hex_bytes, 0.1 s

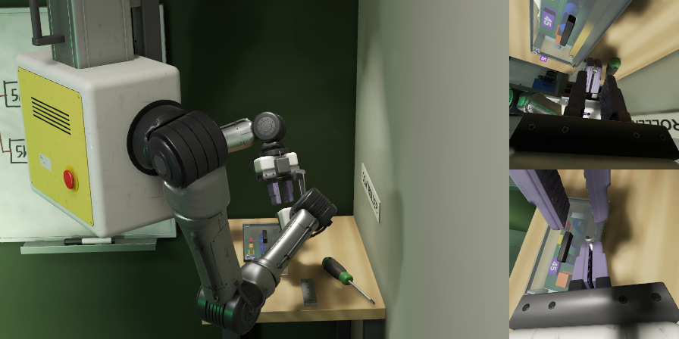R 66 791 1766, -29 57 77, 93 0 36, 2. L 51 734 1801, 15 91 -39, 93 0 36, 21. Base. Camera 884, -1 34 94, 100 2 0

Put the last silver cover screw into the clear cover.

800800800800800800FFF80580284B800800800C60800800800
